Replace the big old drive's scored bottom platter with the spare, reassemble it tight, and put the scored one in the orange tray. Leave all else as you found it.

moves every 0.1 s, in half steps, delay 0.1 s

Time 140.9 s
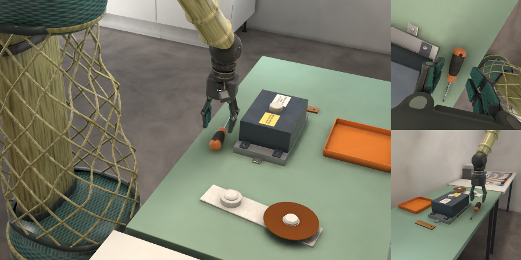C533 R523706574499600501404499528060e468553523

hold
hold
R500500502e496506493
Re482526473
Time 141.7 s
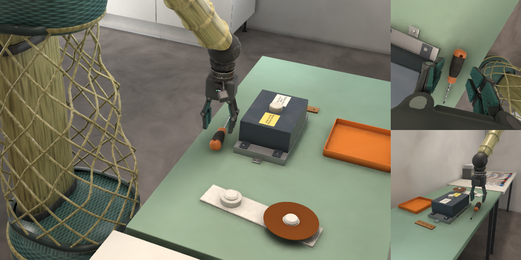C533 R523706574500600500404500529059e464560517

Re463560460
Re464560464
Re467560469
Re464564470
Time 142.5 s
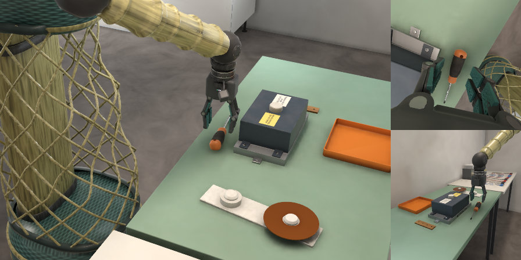C533 R523706574500600500404500529059e448586503

hold
hold
hold
hold
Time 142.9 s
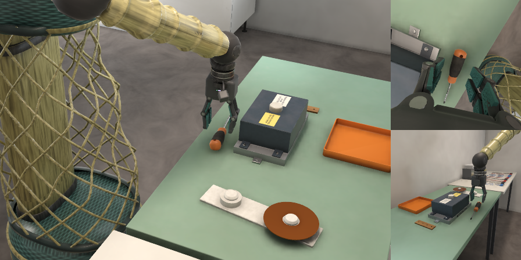C533 R523706574500600500404500529060e448587502

hold
R500498500
hold
hold
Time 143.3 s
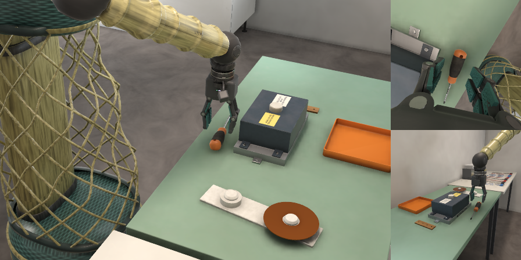C533 R523706574500600500404500529060e448587502

hold
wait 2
R498514500500500500497
R498530500500500500493
R499544498
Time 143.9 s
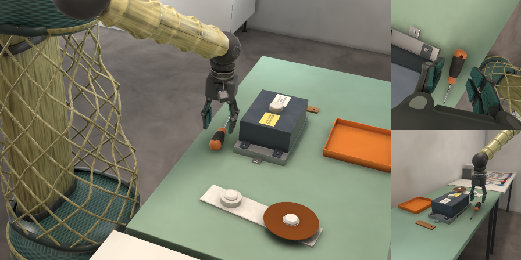C533 R523707574500600500404500529057e448588502

R499552498e509530506
R498544500e507532506
R500530502e503520503
R500514502
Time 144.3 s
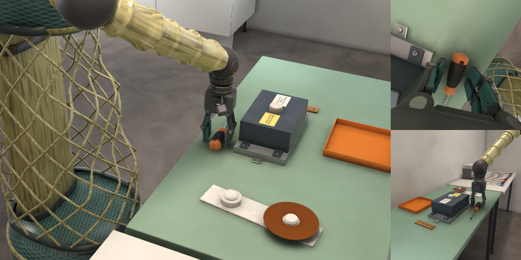C533 R522717573500600500404500529053e450593504

R502504500498500500500
R500500500
hold
hold
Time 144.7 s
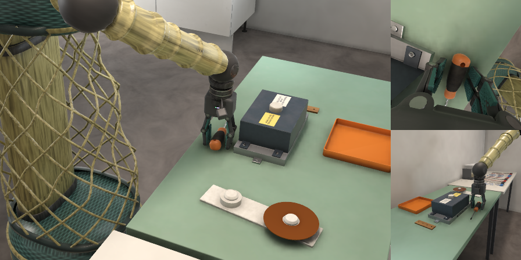C533 R523719573500600500404500529052e450594504

R500500502500500500475
hold
hold
hold
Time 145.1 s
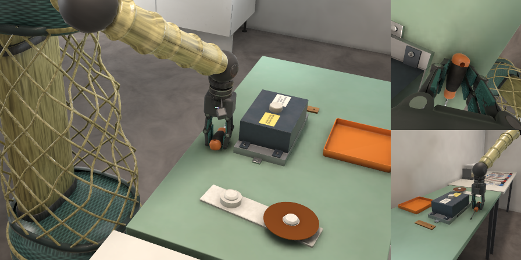C533 R523719573500600500404500529032e450594504

hold
hold
R500498500500500500494
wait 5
R499478506502508499500
R495454511507520498500e475482483
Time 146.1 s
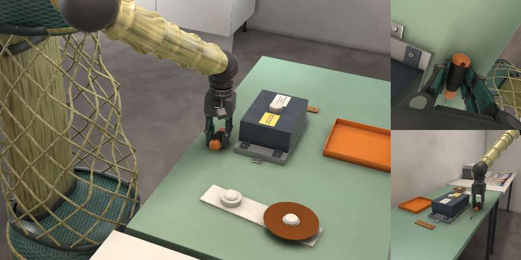C533 R522719573500600499404500529032e450594504

R486436523516548494500e452488471
R476432537527576492500e431496462
R473432543530590495500e427506463
R475436543532594502500e432512468
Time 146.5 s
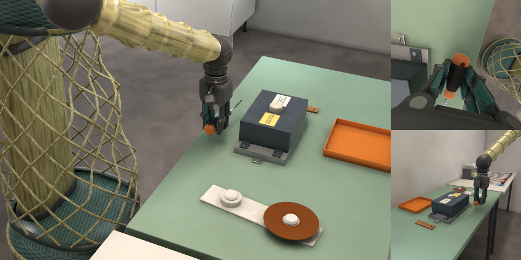C533 R520706578506599510420499560032e441591499

R479440542535596507500e438512474
R481442541537594509500e442508477
R482446537540594514500e443510479
R485448535543594519500e441516479
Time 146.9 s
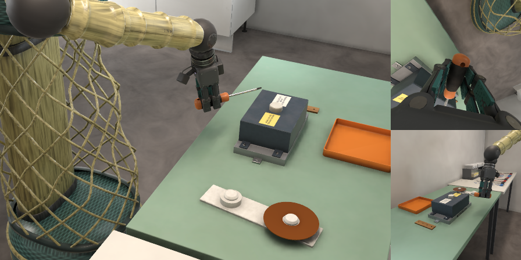C533 R515693587516595526479477595032e427593493

R488450532549594525500e440524483
R493452527557592529500e438524484
R498456522563588535500e439524487
R504462517569580538500e441528489
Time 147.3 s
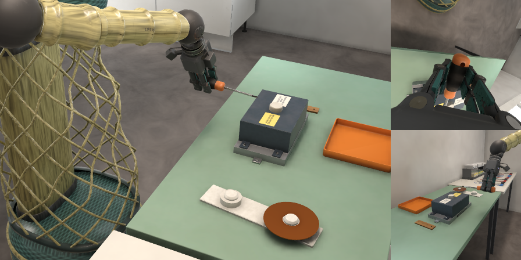C533 R512682594525586545550449570032e415597489

R510472509571564537500e442536492
R515482500572548535500e447552497
R518490492566534531500e454564501
R521494491561522528500e467576508
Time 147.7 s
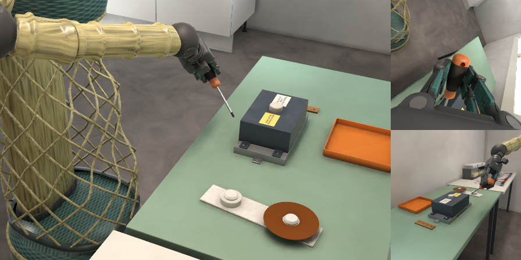C533 R514675596532564570586449508032e403605487

R521500489558514525500e476584514
R522504485556506523500e487586519
R523508481559500521500e500588525
R526512480561494520500e514594533
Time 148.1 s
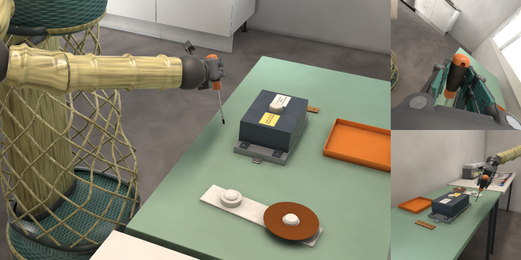C533 R518675594531535588594471479032e398621490

R529516476564490516500e527600542
R529520474561486511500e542596548
R526526478554484507500e547584549
R518530486538488504500e541566541
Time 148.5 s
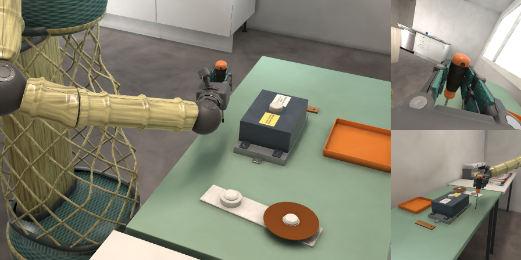C533 R524678588521496598597494478032e403641498

R510532492522492502500e529544530
R504532499e517528521
R501528502
R500516502500500500500
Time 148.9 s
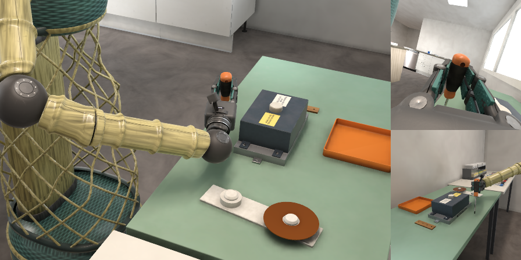C533 R527684585515477596599500484032e410651505

hold
hold
R501504504485500502500
R501504504470500505500
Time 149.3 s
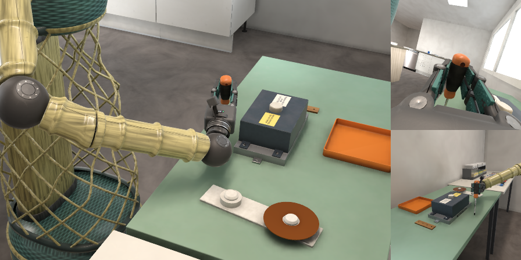C533 R527686585515477596599500484032e410652505

R500504502462500505500
R500504500462500505500
R500504500464500505500e498448475
R500504500464500505500
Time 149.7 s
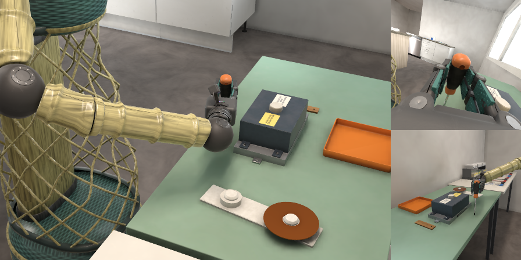C533 R527686586515501599599500485032e410641499

R500504502464502505500
R500504502464502505500
R500504502464500505500
R501504502464500505500e516442486
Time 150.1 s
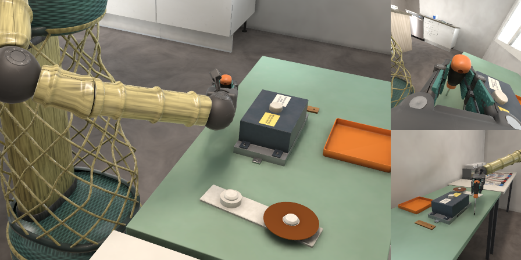C533 R527686586515528595599500484031e411628495

R501504502464500505500
R499504504464500505500e521442491
R499504504464500505500
R499506504463500507500
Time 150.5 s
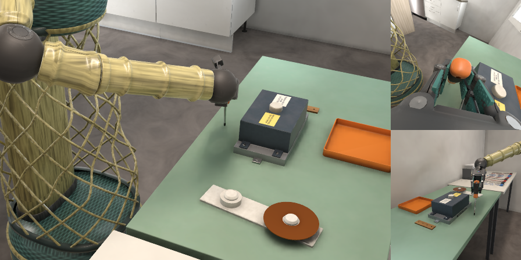C533 R527686586514553584599500484031e415615492

R501506504463500507500e535440501
R501506504463500507500
R500508506464500505500
R500508506464498505500
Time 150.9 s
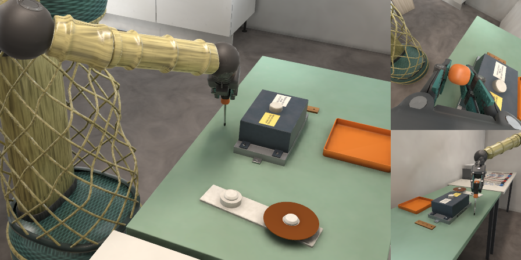C533 R527685586511574566599500484031e422602492

R500508506463498507500e553448518
R500508506463500507500
R500508506463500507500
R499508504466500506500
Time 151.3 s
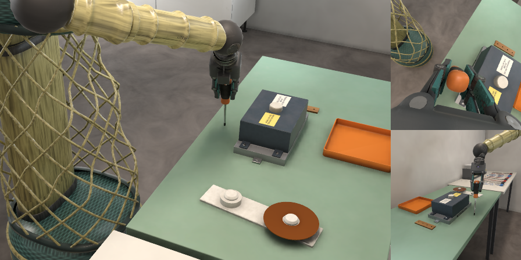C533 R527685586507589545599500484031e432589495

R499508504476500504500
hold
hold
hold
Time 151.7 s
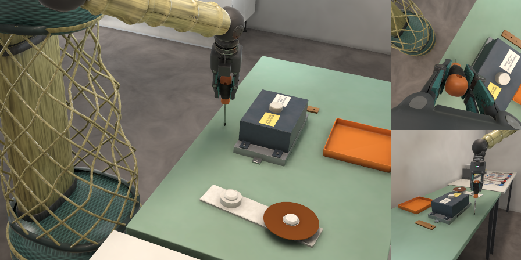C533 R527685587505595529599500484031e440582498

R500510502
R500510500
hold
R500508502498500500490
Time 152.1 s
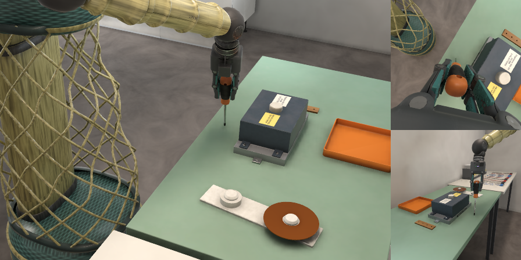C533 R527685586505595529599500484031e440582498

R499498506496500501500e507498504
R501486513491500502500e518490511
R504474526485500502500
R504468532479500503500
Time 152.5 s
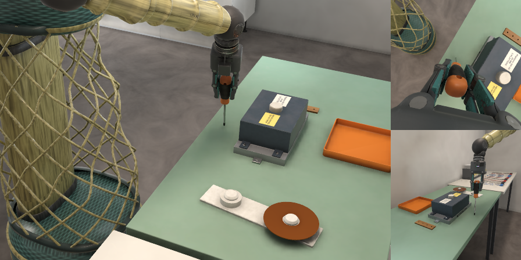C533 R527685587505596526599500484031e441581499

R505474530479500503500
R504482524484500504500
hold
hold
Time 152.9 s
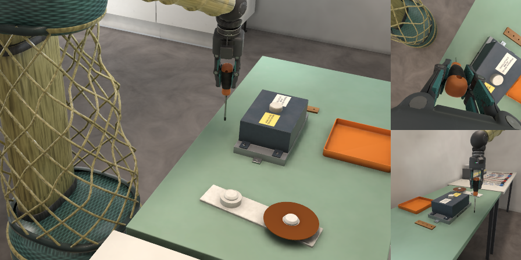C533 R528679593502599512599500484031e451572506

hold
hold
hold
hold
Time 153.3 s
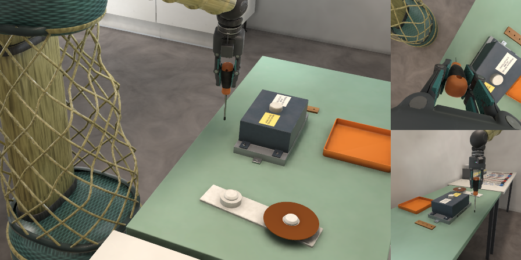C533 R528679593502599512599500484031e452572506

R500498502
R499498504
hold
R501500502
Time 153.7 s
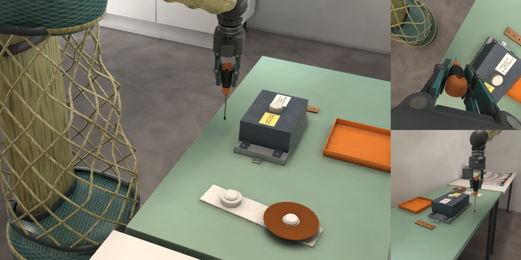C533 R528679593502599512599500484031e452572506

hold
hold
R511498515500488498500
R523494531501474496500e528504520
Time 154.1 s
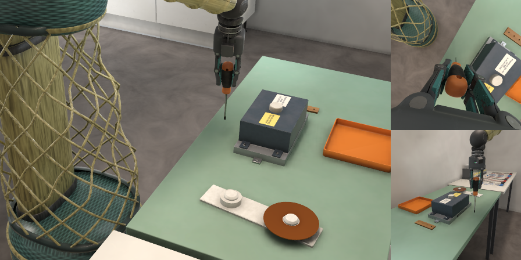C533 R528679593502599512599500484031e452572506

R541490550501456496500e544508530
R556486564501444494500e562510547
R567484571500432492500e569506555
R573484570497426489500e571508561
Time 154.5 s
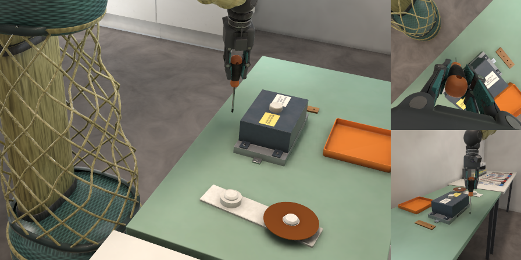C533 R536677603501599514599497515031e462573513

R577482561494422490500e572504568
R580480551492422492500e569500571
R577484536489426493500e559498567
R569486520485432492500e547496557
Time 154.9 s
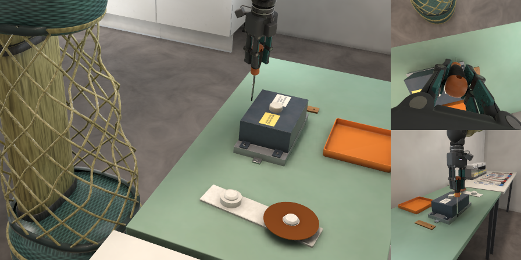C533 R553673616500600510574494567031e477574527

R552488507487448495500e534496544
R533492500490468498500
R517494498494484499500
R504498499
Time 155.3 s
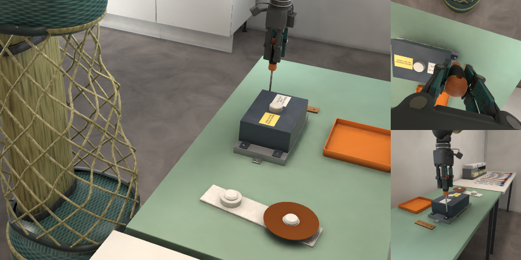C533 R565671619500600501543499590031e485573537

hold
hold
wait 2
R498500500
R499498498
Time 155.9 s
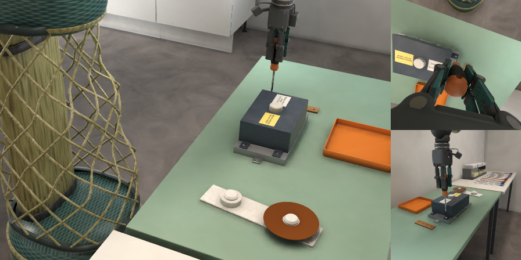C533 R566671618500600500540500591031e486573538

hold
hold
hold
R500500502e499516496
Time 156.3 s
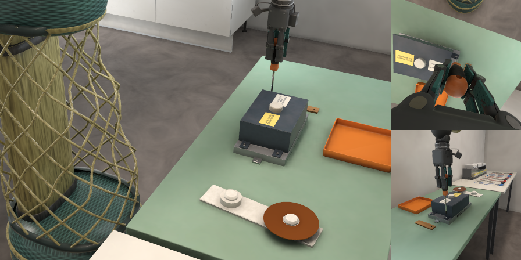C533 R566671618500600500541500591030e486573538

Re498536491
Re495550486
Re493552486
Re491554485
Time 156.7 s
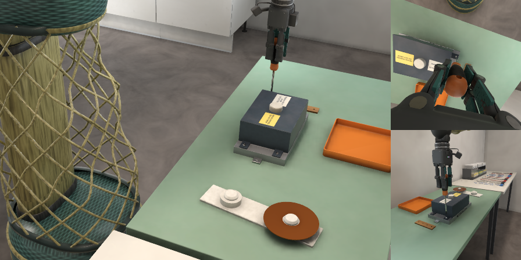C533 R566671618500600500541500591030e485579536

hold
R500498500
hold
hold
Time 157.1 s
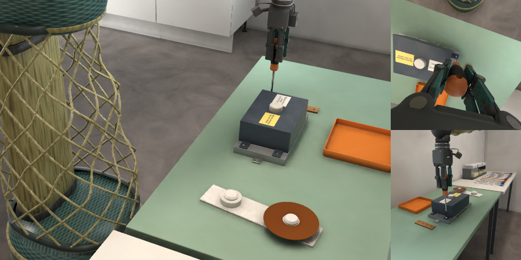C533 R566671618500600500541500591030e484586534

R501508502e502510500
R501516502e501518502
R501518502
R501512502
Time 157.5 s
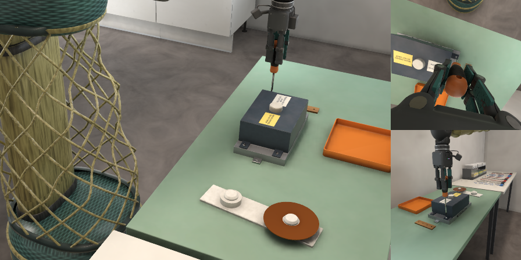C533 R566673618500600500541500591030e484588534

R499508504
hold
hold
hold
R500500500500500502500
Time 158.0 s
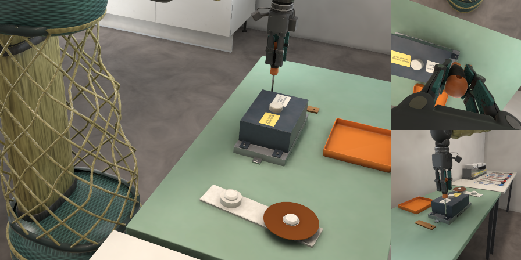C533 R566675619500600500541500591030e484589535

R498504500
R498508500
R500510500
R500510500
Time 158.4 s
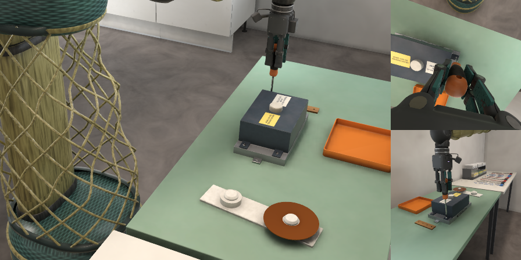C533 R566676618499600500541500591030e485589535

R500510500
R500508500
R500498500
hold
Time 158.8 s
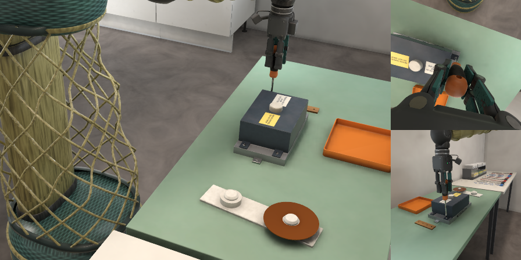C533 R566677619500600500541500591031e485590535

hold
hold
hold
hold
